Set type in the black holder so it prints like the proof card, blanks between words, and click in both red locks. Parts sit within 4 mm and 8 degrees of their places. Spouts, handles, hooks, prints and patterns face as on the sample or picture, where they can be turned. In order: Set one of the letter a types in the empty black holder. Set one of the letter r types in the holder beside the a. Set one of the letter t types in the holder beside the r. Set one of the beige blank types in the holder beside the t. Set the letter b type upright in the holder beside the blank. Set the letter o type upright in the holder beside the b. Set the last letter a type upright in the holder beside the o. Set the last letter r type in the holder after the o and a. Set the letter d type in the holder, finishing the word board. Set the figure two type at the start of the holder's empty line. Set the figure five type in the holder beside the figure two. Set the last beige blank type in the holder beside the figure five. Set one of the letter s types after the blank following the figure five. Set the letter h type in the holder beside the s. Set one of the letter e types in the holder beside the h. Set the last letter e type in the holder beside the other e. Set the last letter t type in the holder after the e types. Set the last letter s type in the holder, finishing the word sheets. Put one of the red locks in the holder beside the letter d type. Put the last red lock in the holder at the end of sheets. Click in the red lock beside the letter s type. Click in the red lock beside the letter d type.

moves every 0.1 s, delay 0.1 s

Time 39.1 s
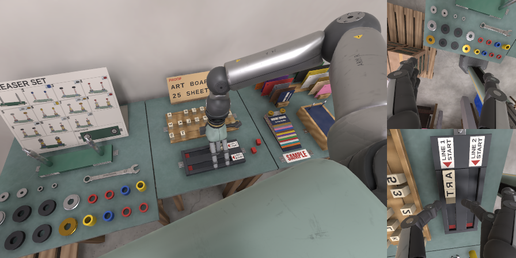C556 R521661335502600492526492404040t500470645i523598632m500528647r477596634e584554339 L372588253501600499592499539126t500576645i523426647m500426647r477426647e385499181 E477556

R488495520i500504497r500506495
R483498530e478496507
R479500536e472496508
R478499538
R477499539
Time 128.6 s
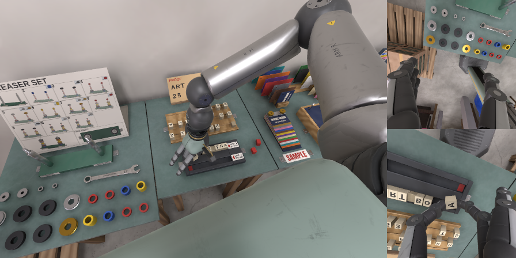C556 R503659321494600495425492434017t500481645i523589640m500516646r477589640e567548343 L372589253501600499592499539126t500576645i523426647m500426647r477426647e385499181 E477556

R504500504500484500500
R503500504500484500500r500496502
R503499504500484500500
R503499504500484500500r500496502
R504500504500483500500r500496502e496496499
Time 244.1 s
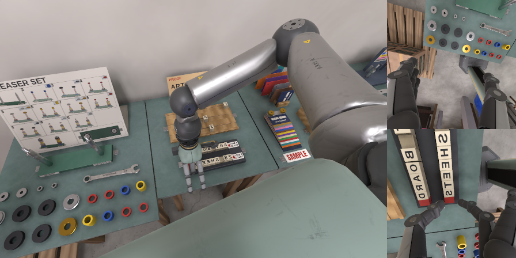C556 R499661313502600492523492403023t500479645i523602629m500519647r477602630e559560343 L372588253501600499592499539126t500576645i523426647m500426647r477426647e385498181 E477556

Rt500506500
Rt500505500m500494500
Rt500505500m500494500
Rt500506500m500494500
Rm500494500
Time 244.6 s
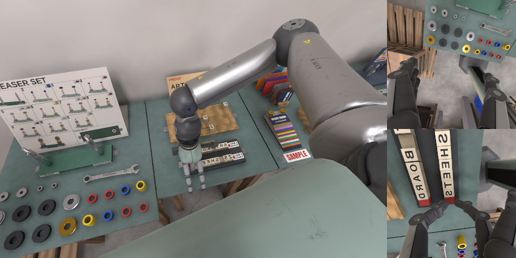C556 R499661313502600492523492403008t500486645i523602629m500511647r477602630e559560343 L372588253501600499592499539126t500576645i523426647m500426647r477426647e385498181 E477556

Rt500505500m500494500
Rt500506500
R501501500t500502499m500497498
R500503500t500506498i500498502m500491496r500499501
R501505499i500494505r500495504
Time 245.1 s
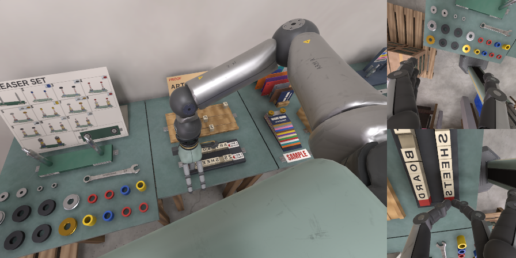C556 R499662313502600492523492403000t500491645i523602629m500506647r477602630e559560343 L372588253501600499592499539126t500576645i523426647m500426647r477426647e385498181 E477556

R501506499t500504499m500493498r500494505
R502506498i500494505m500494498
R502509497t500505498i500494505m500491496r500496503
R503510496t500509496i500493505m500485493r500496503
R503512496t500510496m500482491r500494504
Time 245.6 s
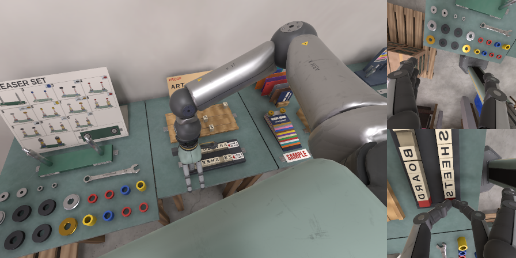C556 R498663313501600493523493403000t500493644i523595636m500506647r477596635e559561343 L372588253501600499592499539126t500576645i523426647m500426647r477426647e385498181 E477556

R503513495i500495503r500493504
R503513495i500494504r500493504
R503514495i500493504r500493504
Rr500493504
Rr500493504
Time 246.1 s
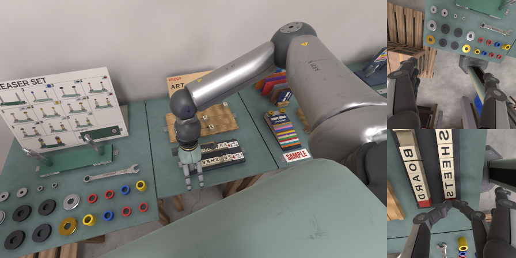C556 R498663314501600494523494403000t500493643i523585642m500506646r477586641e559562344 L372588253501600499592499539126t500576645i523426647m500426647r477426647e385498182 E477556

Ri500497502r500493504
Ri500496502
R503512495t500508497i500499500m500485493r500499500
R502507496t500502499i500509494m500493496r500510494
R502503497t500496501i500514492m500503500r500518489e497498500
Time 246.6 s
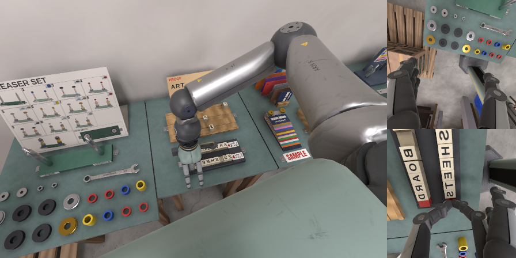C556 R498663314501600494523494403000t500493643i523580644m500505646r477579645e559561344 L372588253501600499592499539126t500576645i523426647m500426647r477426647e385498182 E477556

R502498499t500494501i500517489m500506500r500518489e498495500
R501495500t500493502i500514490r500513491
Ri500506495r500509493
Rt500497501i500506494
Rt500499500i500504497
